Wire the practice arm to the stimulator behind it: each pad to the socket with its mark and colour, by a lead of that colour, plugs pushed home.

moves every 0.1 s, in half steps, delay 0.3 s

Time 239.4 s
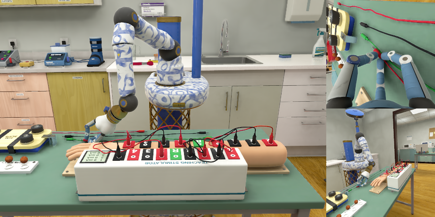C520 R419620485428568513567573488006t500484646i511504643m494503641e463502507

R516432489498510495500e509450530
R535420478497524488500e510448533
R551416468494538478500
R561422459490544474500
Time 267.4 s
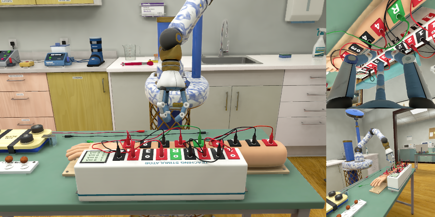C520 R498576429494589456538461416025t500480647i518510647m482510647e537480518

R317506541497526564500e446504474
R350502551515516561500e443502480
R390496544529502554500e444500484
R413494545541498546500e446498490
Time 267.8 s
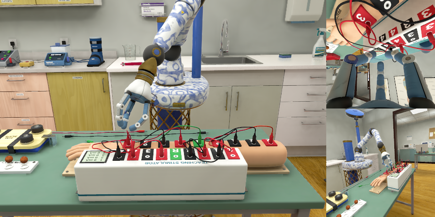C520 R459578429454572448541465416025t500480647i518510647m482510647e526481511

R425494548548498540500e444496493
R434496557554498532500e442496497
R446496566558500523500e445496500
R457498571559500515500e448496504
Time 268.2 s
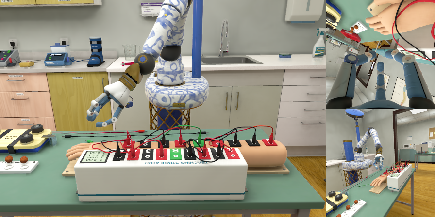C520 R436576442428562470546512412025t500480647i518510646m482510647e514481509

R467498571560500506500e452496505
R479498569559500499500e454496506
R489498567558500492500e457496508
R495498563553500488500e462498508
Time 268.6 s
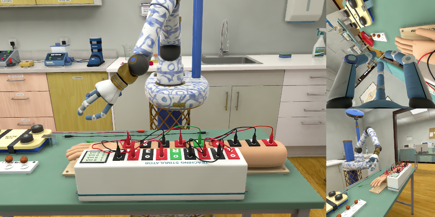C520 R428576456422563495544548424025t500480647i518510646m482510647e503479510

R502498555548498484500e468498508
R505496548542498483500e473498508
R507496540535498485500e475498507
R506496531526498485500
